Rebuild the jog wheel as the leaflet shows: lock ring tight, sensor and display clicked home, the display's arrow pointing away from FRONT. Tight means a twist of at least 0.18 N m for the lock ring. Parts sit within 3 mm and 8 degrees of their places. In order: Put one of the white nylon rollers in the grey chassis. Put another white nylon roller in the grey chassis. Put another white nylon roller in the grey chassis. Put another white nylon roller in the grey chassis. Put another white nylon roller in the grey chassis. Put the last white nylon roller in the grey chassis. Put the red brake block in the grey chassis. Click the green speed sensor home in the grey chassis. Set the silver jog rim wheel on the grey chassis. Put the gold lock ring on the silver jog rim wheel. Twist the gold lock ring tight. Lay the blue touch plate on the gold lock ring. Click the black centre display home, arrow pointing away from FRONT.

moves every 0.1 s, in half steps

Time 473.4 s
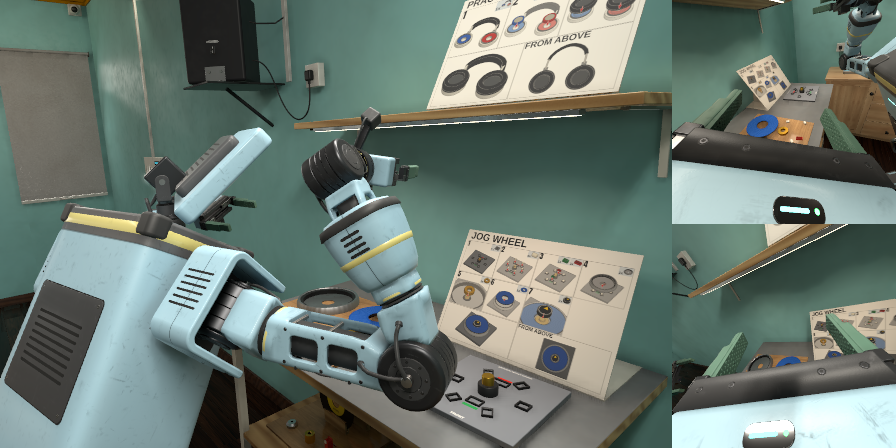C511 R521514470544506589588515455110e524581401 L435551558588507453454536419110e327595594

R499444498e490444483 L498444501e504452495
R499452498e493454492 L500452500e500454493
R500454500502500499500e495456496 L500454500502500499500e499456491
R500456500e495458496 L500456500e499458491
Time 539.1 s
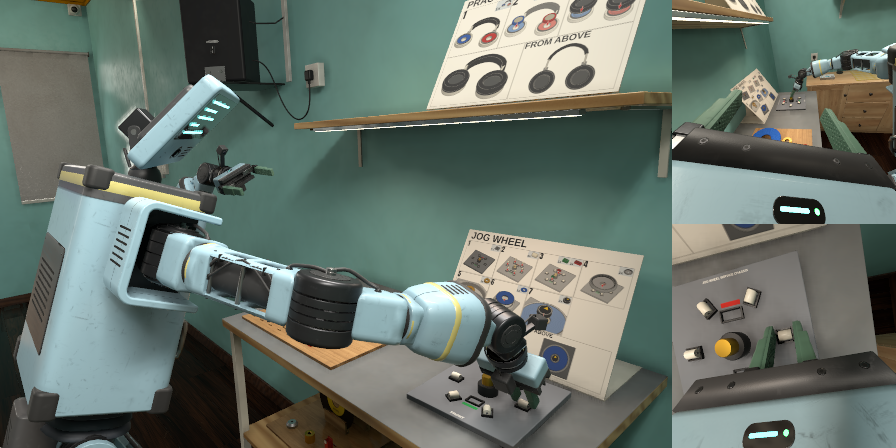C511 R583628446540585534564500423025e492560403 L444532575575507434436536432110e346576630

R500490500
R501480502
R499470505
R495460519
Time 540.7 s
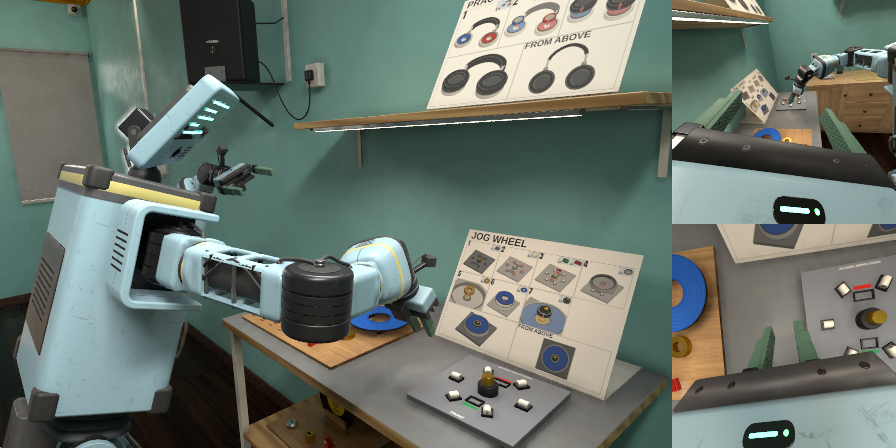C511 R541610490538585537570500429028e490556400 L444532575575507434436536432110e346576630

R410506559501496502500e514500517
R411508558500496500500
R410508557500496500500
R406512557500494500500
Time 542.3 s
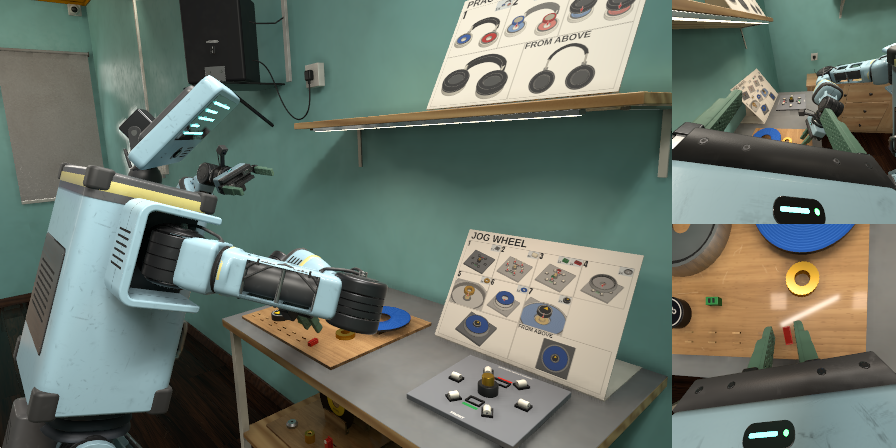C511 R480623530533585541577500436028e504574444 L444532575575507434436536432110e346576631

hold
R500502500
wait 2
R500500500
hold
R500504500
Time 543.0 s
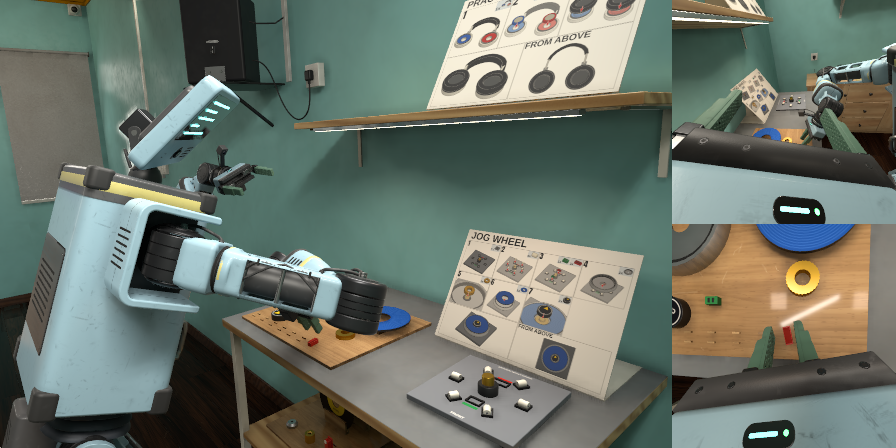C511 R480623530533585541577500436028e504574444 L444532575575507434436536432110e346576631

R499512498
R501520497
R501526497
R502526499
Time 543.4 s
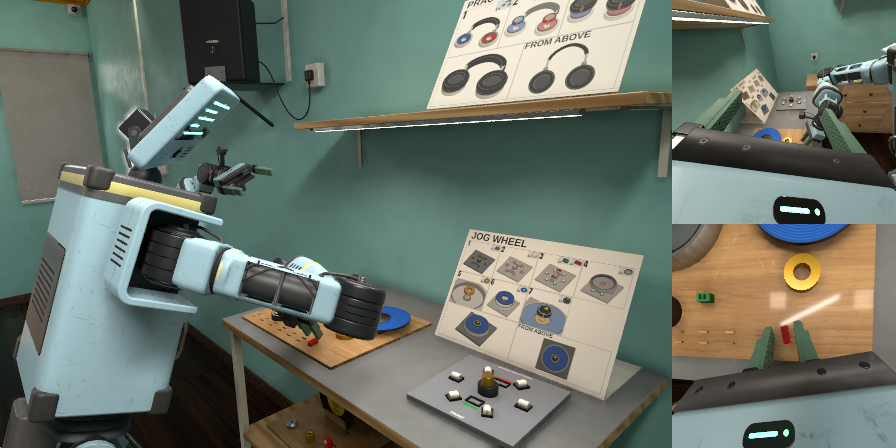C511 R480628529533585541577500436028e504576443 L444532575575507434436536432110e346576631

R500520500
R500512500
hold
hold
R500500500500500500472
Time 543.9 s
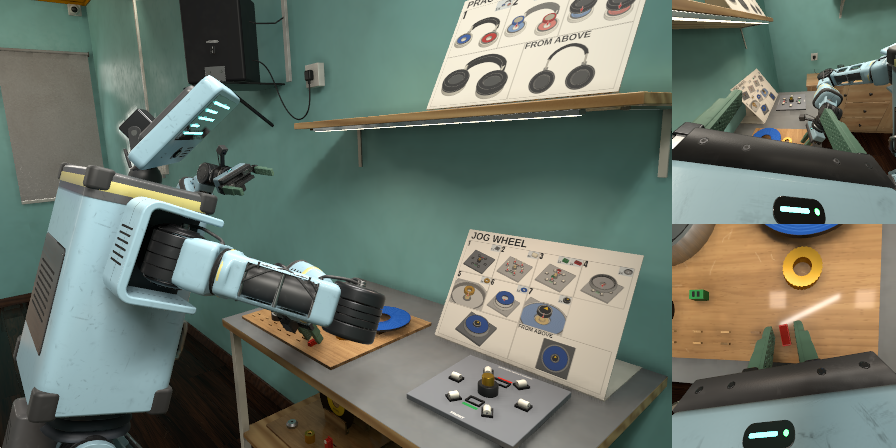C511 R480630529533585541577500436028e503578443 L444532575575507434436536432110e346576631

hold
hold
hold
hold
hold
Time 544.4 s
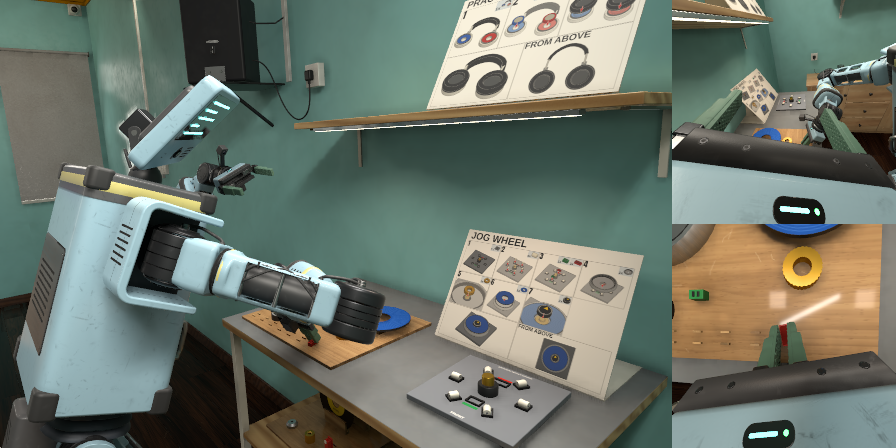C511 R480630529533585541577500436011e503578443 L444532575575507434436536432110e346576631

R500494500
R500488500
R502478499
R507470496500504500500e507478500
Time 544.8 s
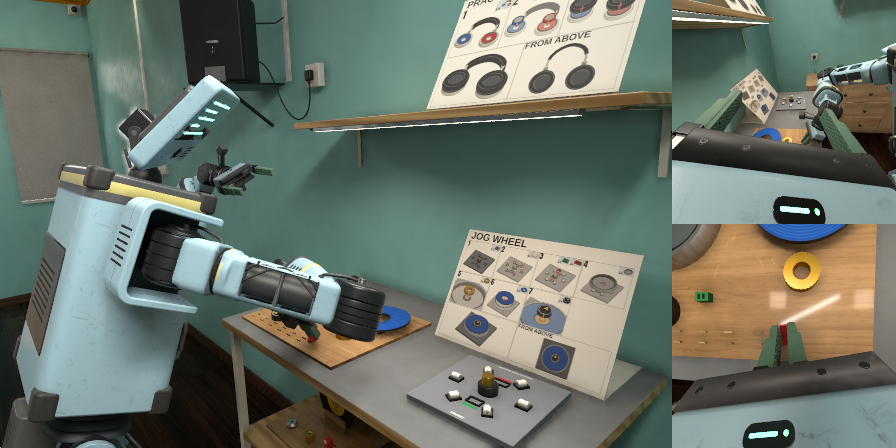C511 R480627529533585541577500436011e503577442 L444532575575507434436536432110e346576631

R522466487500512500500
R540468477500520500500
R557472467500528500500
R567476461500534500500
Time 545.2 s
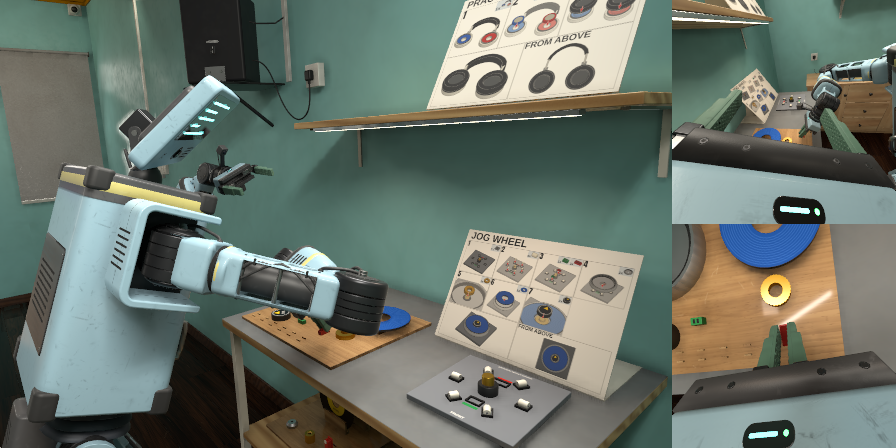C511 R490620523540585535565501424011e504572438 L444532575575507434436536432110e346576631

R573480458498536501500
R573484458498536501500e496478465
R573486458499536498500e497478467
R574488457499536498500e496482470
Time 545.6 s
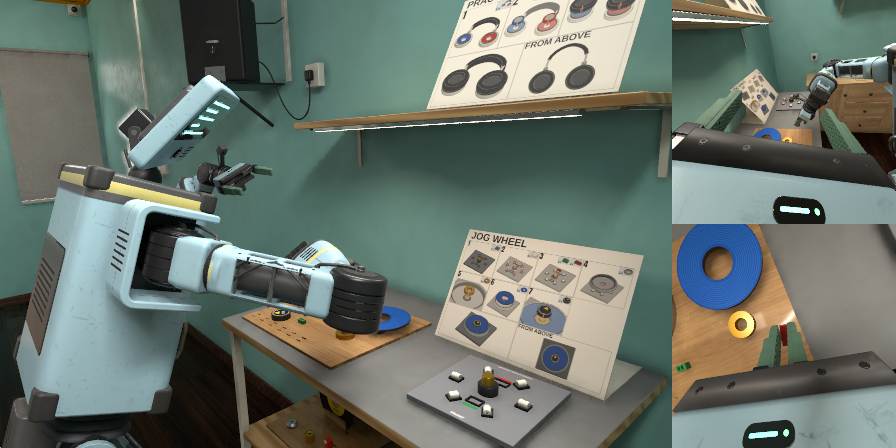C511 R505617514547585522543500410011e503567430 L444532575575507434436536432110e346576631

R574488457500536500500e495486471
R573488458500536500500e494488473
R572492456499536498500e494488478
R571496454499536498500
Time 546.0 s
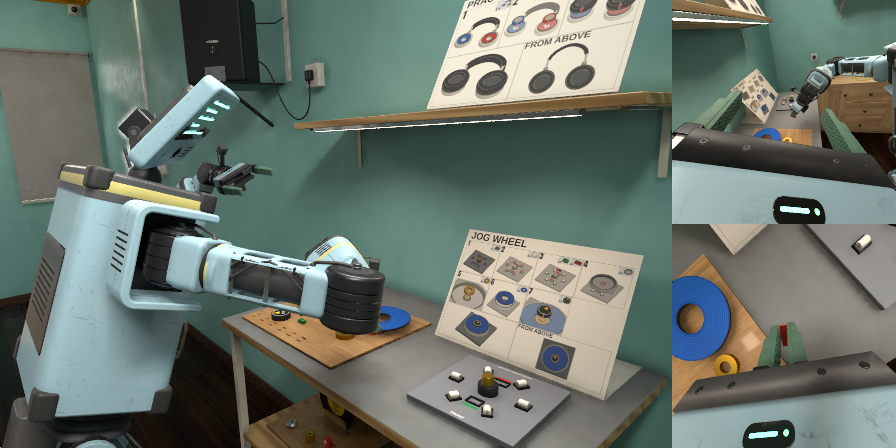C511 R521615505552585509517500402011e502565424 L444532575575507434436536432110e346576630

R572494456500536500500
R572494456500536500500
R570496457500536500500
R570498457499536498500
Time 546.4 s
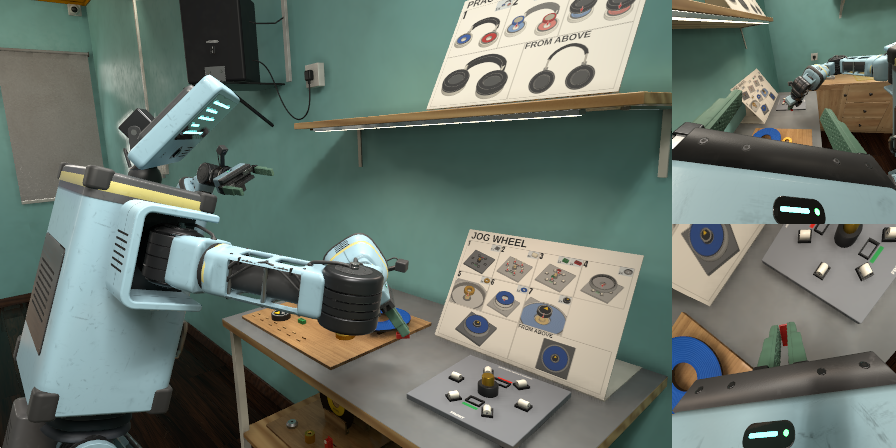C511 R536614495552585495490500400011e501563422 L444532575575507434436536432110e346576630

R570500457499536498500
R570502457500534500500
R569502455500534500500e503494505
R569504455500536500500e506494510
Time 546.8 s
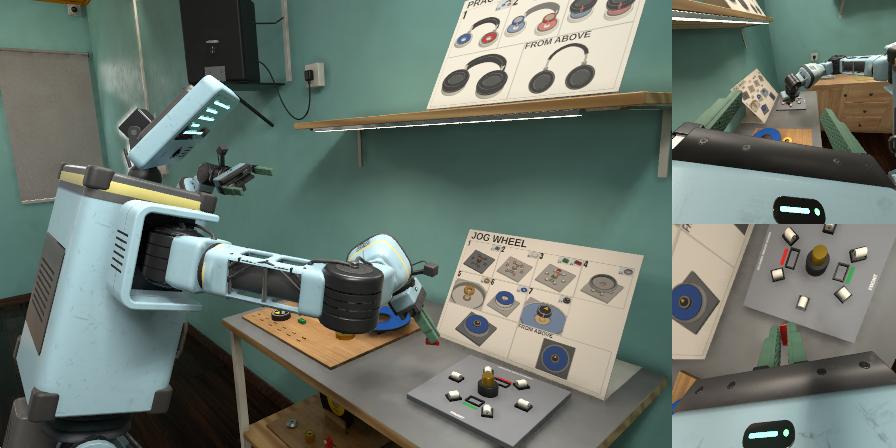C511 R551614485549585481465500406011e502563422 L444532575575507434436536432110e346576630

R568506458499536498500
R566508459499536498500
R568508458499536498500
R565514457500534500500
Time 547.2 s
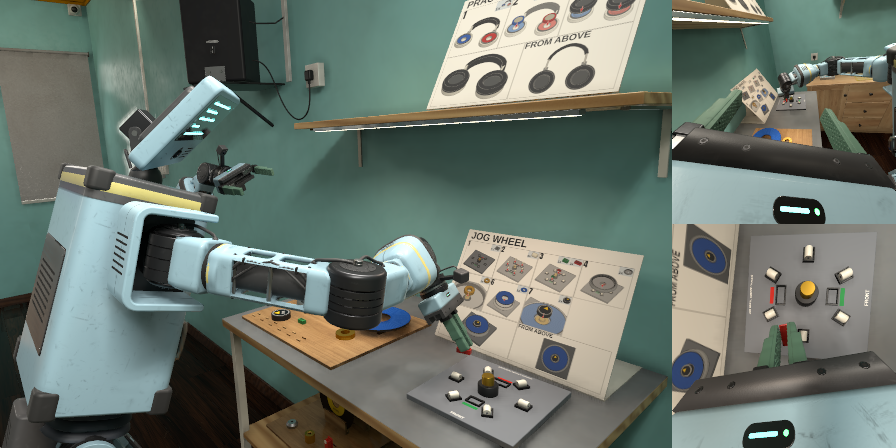C511 R566616476542585469441499419011e503564427 L444532575575507434436536432110e346576631

R564518458500534500500
R560520463499532498500
R547522473499524498500
R531520482502516499500
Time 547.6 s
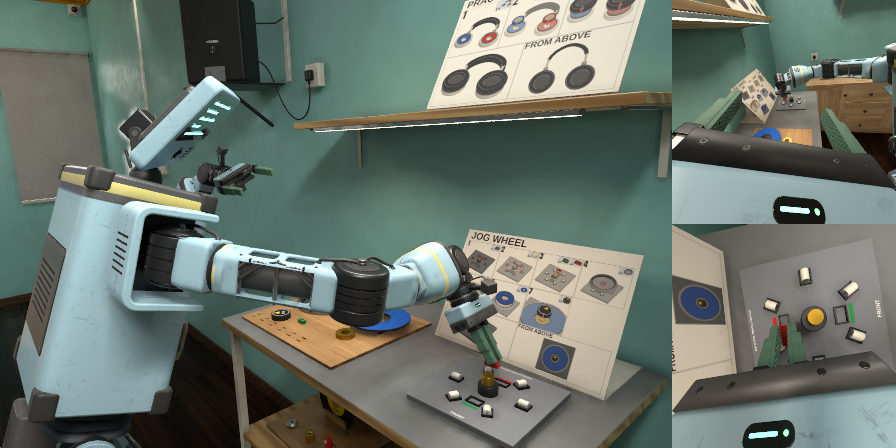C511 R577620469534585460425499434011e505566435 L444532575575507434436536432110e346576631

R516514491502508499500
R505508497
hold
R500502500
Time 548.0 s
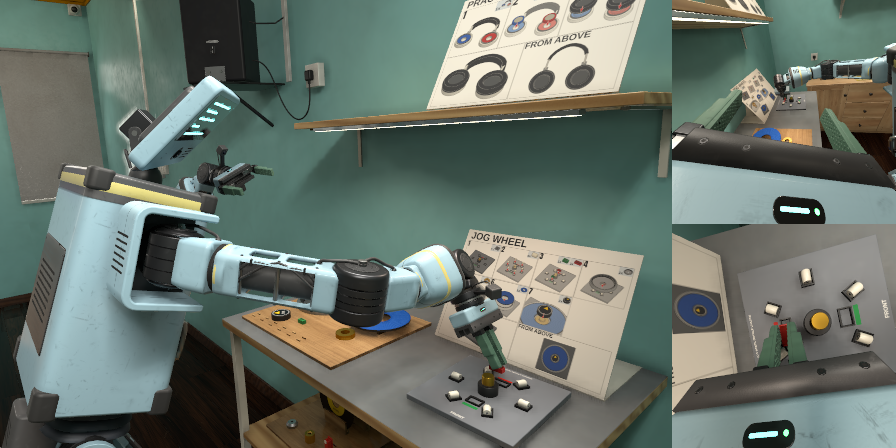C511 R578622468534585460424500435011e505567437 L444532575575507434436536432110e346576631

hold
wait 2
R502508496
R507518492
R506524490
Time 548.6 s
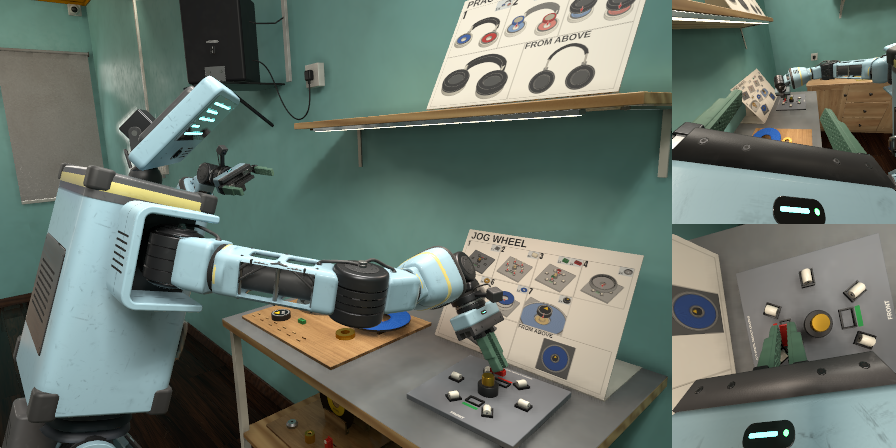C511 R579624467534585460424500435011e505567437 L444532575575507434436536432110e346576631

R505524493
R502520496
R500514500
hold
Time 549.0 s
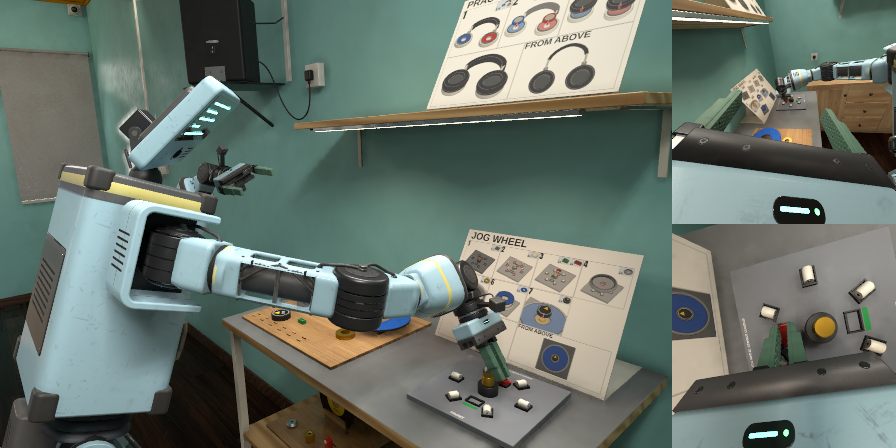C511 R579628466534585460424500435011e505569437 L444532575575507434436536432110e346576631

R500502500500498500500
hold
hold
R500502500500500500510
